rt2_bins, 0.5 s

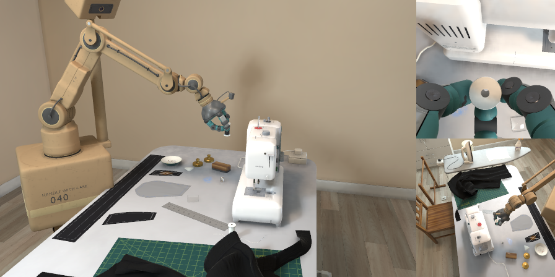R 433 587 289, 32 46 -83, 46 -84 -28, 13, tips 0 -20 119, 18 10 121, -9 5 115. Camera 1688 -200 732, -83 47 -32, 49 87 -1

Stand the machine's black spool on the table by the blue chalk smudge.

0 116 118 35 128 128 130 254 128 128 128 128 128 128 128 128 128
